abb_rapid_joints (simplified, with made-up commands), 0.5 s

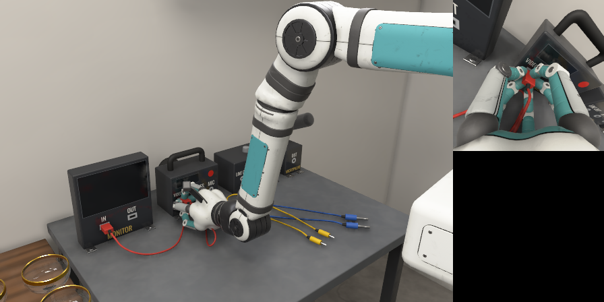R joints -5 81 88 11 -65 105, 769 19 43, 97 -9 -25, -16 -94 -29, 11, tips 0 -17 146, 15 -3 143, 7 12 144, -5 7 141, -8 -3 140. Torso joints 811. Base. Camera 35 603 573, 66 -65 -38, -70 -71 1
MoveAbsJ [-5.0,81.1,87.9,11.0,-64.9,105.5], v10, fine, tool0;
g_MoveTo 10.5;
Set_thumb [0.0,-17.2,145.9];
Set_index [14.9,-3.3,143.0];
Set_middle [7.1,12.0,144.2];
Set_ring [-5.2,6.9,140.8];
Set_little [-8.2,-3.3,139.7];
Set_torso [810.8];
Set_base [0.0,0.0,0.0];

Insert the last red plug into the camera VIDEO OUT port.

MoveAbsJ [-4.8,81.6,86.4,10.5,-64.1,105.6], v20, fine, tool0;
g_MoveTo 10.4;
Set_thumb [0.0,8.3,129.2];
Set_index [-11.8,3.5,123.5];
Set_middle [-9.7,-13.9,120.5];
Set_ring [8.6,-12.1,123.1];
Set_little [10.3,3.3,125.2];
Set_base [0.1,0.0,0.0];
